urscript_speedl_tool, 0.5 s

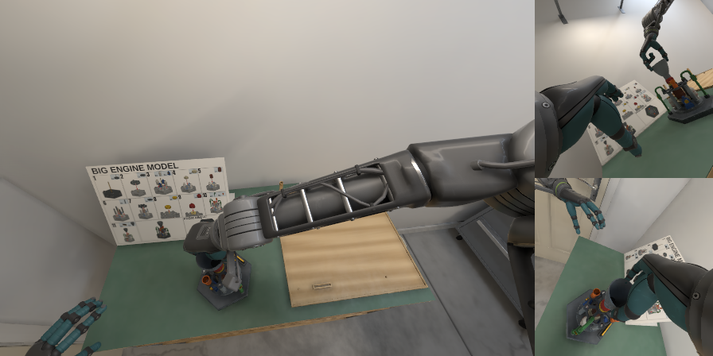R -137 492 153, 0 100 0, -97 0 24, 39, tips 15 10 125, 15 85 125, 7 44 66, -10 40 59. L -390 572 16, 34 64 68, -27 76 -58, 96, tips 15 12 123, 21 -106 124, 4 -106 125, -13 -107 122. Base. Camera 722, 0 78 62, 100 0 0

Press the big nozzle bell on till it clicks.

speedl(in_tool([-0.001, -0.003, -0.017, 0.00, 0.00, 0.00]), a=5) # right
rq_move(63) # right
set_thumb([0.000, -0.044, -0.004]) # right
set_index([-0.001, 0.038, -0.003]) # right
set_middle([0.000, 0.000, 0.014]) # right
set_ring([0.000, -0.002, 0.013]) # right
speedl(in_tool([0.000, 0.000, 0.000, 0.00, 0.00, 0.00]), a=5) # left
rq_move(0) # left
set_thumb([0.000, 0.000, 0.000]) # left
set_index([0.000, 0.000, 0.000]) # left
set_middle([0.000, 0.000, 0.000]) # left
set_ring([0.000, 0.000, 0.000]) # left
set_base([0.000, 0.000, 0.000])
